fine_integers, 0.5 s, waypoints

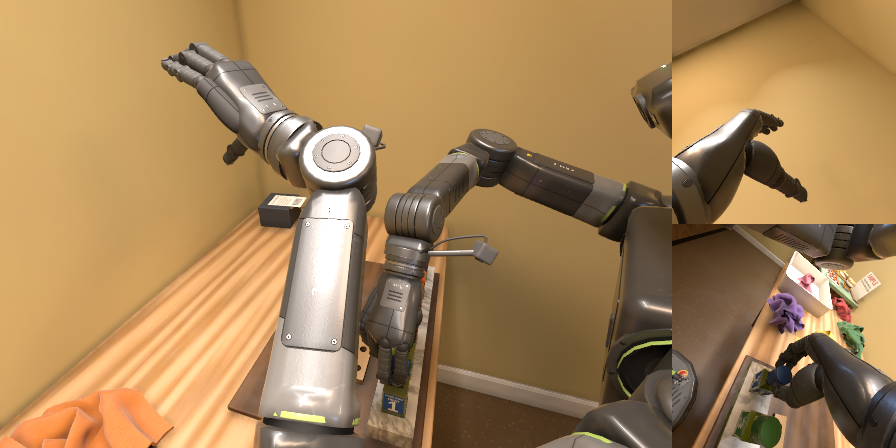R 340 215 142, -3 0 -100, -21 98 0, 22, tips 15 27 124, 24 64 126, 6 65 125, -10 43 56, -22 42 51. L 604 274 488, 94 0 -34, -34 0 -94, 96, tips 15 12 123, 21 -106 124, 4 -106 125, -13 -107 122, -28 -104 102. Camera 199 527 574, 55 -68 -49, -78 -62 -2
34011,21536,14203,3266,-30920,12,2174,1517,2748,12427,2434,6373,12584,626,6471,12516,-1011,4297,5585,-2207,4220,5072,60372,27425,48753,-14597,14601,-10233,9600,1510,1203,12308,2107,-10570,12422,400,-10623,12529,-1251,-10688,12155,-2811,-10443,10219

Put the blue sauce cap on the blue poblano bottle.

33906,21518,13992,-8926,-29767,-240,630,1741,4204,12045,2276,5543,12361,596,5804,12296,-1023,4321,5575,-2171,4220,5062,60355,27482,48755,-14604,14599,-10228,9600,1510,1202,12308,2107,-10566,12423,400,-10619,12530,-1251,-10691,12154,-2811,-10441,10220
